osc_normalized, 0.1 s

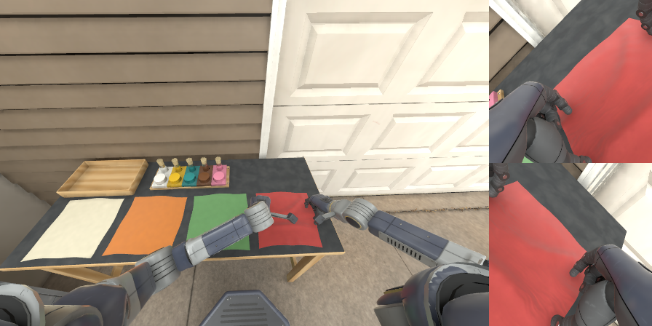R 428 -299 28, -1 3 -100, 98 21 0, 40, tips 15 9 124, 15 85 125, 7 43 75, -10 40 66, -21 39 59. L 433 -98 28, -1 -3 -100, -98 21 0, 45, tips 15 -4 125, 15 -83 125, 6 -44 74, -10 -40 66, -21 -39 59. Base. Camera 114 -5 672, 70 -3 -72, -4 -100 0

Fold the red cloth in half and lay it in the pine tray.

[0.000, 0.004, -0.011, 0.000, 0.000, 0.000, 0.18, 0.000, 0.000, 0.000, 0.000, 0.000, 0.000, 0.000, 0.000, 0.000, 0.000, 0.000, 0.000, 0.000, 0.000, 0.000, 0.004, 0.001, -0.013, 0.000, 0.000, 0.000, 0.13, 0.000, 0.011, 0.001, 0.000, -0.029, 0.002, 0.003, 0.000, 0.008, 0.000, 0.006, -0.001, 0.000, 0.000, 0.000, 0.000, 0.000, 0.000]
